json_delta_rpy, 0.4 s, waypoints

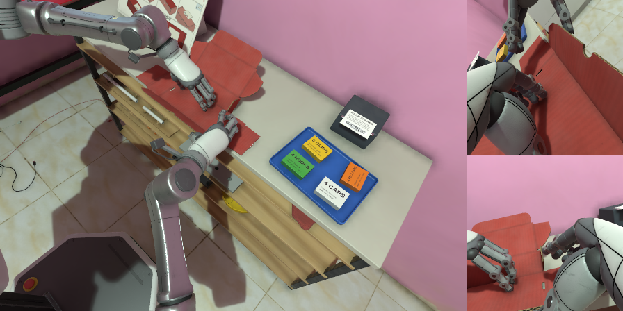R 604 -50 810, 52 65 -55, 85 -39 35, 92, tips 10 -1 135, 25 106 137, 6 108 135, -12 109 131. L 671 81 777, 23 -4 -97, -1 100 -4, 98, tips 9 6 134, 25 -108 136, 7 -109 135, -11 -109 131. Base. Camera 280 -366 1372, 45 30 -84, 66 -75 9

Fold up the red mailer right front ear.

{"right": {"position": {"x": 0.4, "y": 0.3, "z": -0.5}, "rotation": {"roll": -0.2, "pitch": 0.2, "yaw": 0.0}, "grip": 0.94, "thumb": {"thumb_x": -0.8, "thumb_y": -4.9, "thumb_z": -1.0}, "index": {"index_x": -0.2, "index_y": 4.4, "index_z": -2.1}, "middle": {"middle_x": 0.2, "middle_y": 0.7, "middle_z": -0.1}, "ring": {"ring_x": 0.4, "ring_y": 0.5, "ring_z": 0.4}}, "left": {"position": {"x": -1.4, "y": 0.2, "z": -10.2}, "rotation": {"roll": -0.8, "pitch": 0.5, "yaw": -0.2}, "grip": 0.81, "thumb": {"thumb_x": 2.0, "thumb_y": -12.5, "thumb_z": 1.9}, "index": {"index_x": 1.5, "index_y": 3.6, "index_z": 0.9}, "middle": {"middle_x": -0.3, "middle_y": 1.3, "middle_z": -0.1}, "ring": {"ring_x": 0.0, "ring_y": -0.1, "ring_z": 0.0}}, "base": {"forward": -0.1, "left": -0.1, "turn_left": 0.0}}
